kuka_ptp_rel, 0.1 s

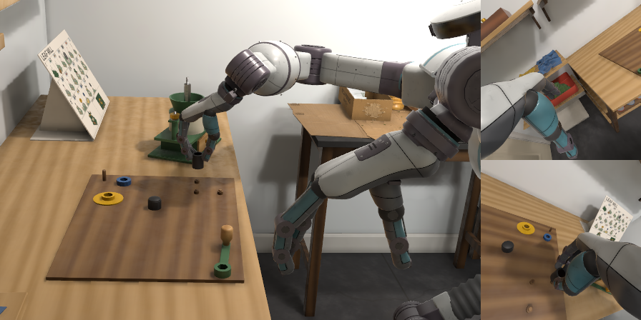R joints 119 52 -77 119 52 -97 85, 742 -215 99, 0 0 -100, 91 -42 0, 20, tips 21 37 153, 34 77 155, 9 79 154. L joints 37 75 43 112 81 -100 12, 547 603 289, 0 0 -100, -100 0 0, 119, tips 21 13 152, 30 -130 154, 6 -130 154. Torso joints 285. Base. Camera 715 1248 665, -5 -93 -37, -100 4 5

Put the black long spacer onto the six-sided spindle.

R: PTP_REL {A1 0.54, A2 1.56, A3 1.08, A4 -0.80, A5 1.11, A6 0.63, A7 -3.01}
R: GRIP(5.8)
L: PTP_REL {A1 -0.03, A2 -0.03, A3 -0.04, A4 -0.10, A5 -0.03, A6 0.05, A7 -0.09}
